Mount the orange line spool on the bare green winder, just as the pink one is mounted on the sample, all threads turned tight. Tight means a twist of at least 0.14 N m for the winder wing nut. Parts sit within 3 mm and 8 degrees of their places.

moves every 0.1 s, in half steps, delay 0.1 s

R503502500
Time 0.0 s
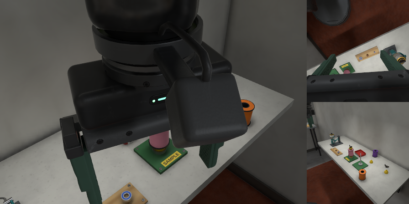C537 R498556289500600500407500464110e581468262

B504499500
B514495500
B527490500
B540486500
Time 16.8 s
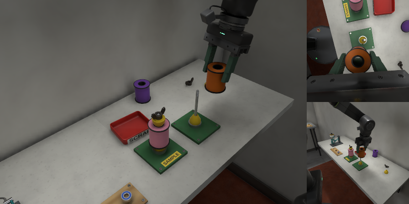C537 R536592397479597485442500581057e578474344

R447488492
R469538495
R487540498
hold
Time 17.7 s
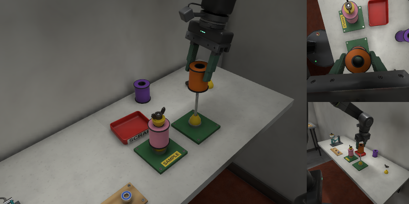C537 R525592396479597485442500581057e573475343

R502548501
R500570500
R501580498
R502582497
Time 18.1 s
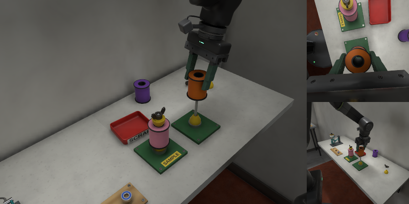C537 R525601396479597485441500581057e569479348

R504574498
R504552498
R503530500
R501514498
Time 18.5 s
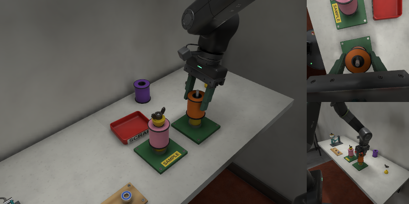C537 R525617396479597485441500581057e562485355

R501508498500500500521
hold
hold
hold
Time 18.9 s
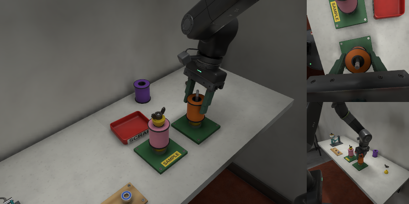C537 R525619396479597485441500581057e561487357

hold
hold
hold
hold
R501464498495506507500
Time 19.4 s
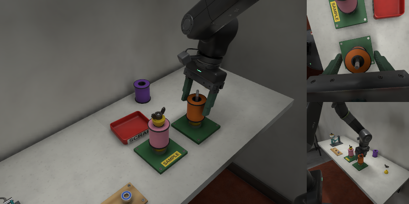C537 R525619396479597485442500581078e561487357

R503428500491512513497
R513420509489516519500
R524436522486520524500
R540472538486520524500
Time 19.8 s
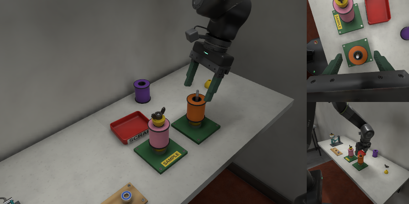C537 R527605397467592481450500587075e569481353

R551508553488520524489
R554534562488518524500
R553546567491516523496
R543548574492518521500
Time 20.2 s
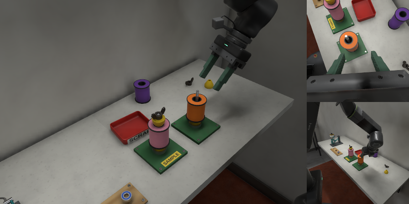C537 R537607410448583479463500593060e579484364

R532546579492518521500
R521544585495516521500
R511542588495516521495
R506540589495518521500
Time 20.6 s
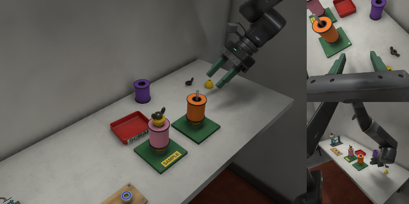C537 R544617428432572483475500597055e586497382

R506538589497518522500
R504534581498516520500
R502530570499514516500
R501518540500508510500
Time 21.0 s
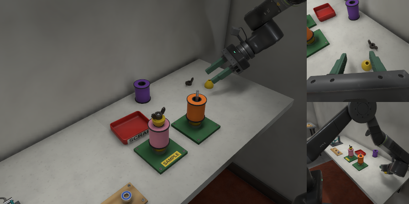C537 R545625448420560489487501599055e591513397

R500506510
hold
hold
hold
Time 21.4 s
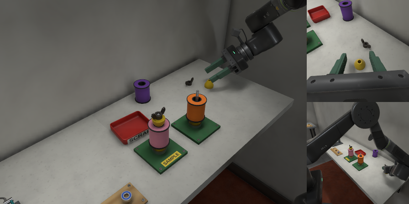C537 R545626451418557491490500599055e593517400

hold
hold
R498500499
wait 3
R501524498
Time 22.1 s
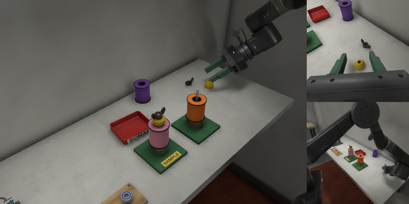C537 R545626451419557491490500599055e593517400

R500546500
R499546502
R500534500
R501520498
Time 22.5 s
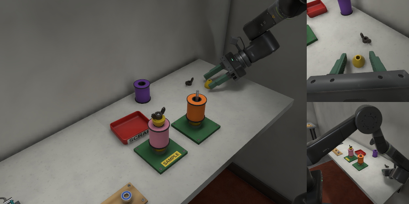C537 R545634451418557491489500599055e592523403

R501510498
hold
hold
R500502497500500500471
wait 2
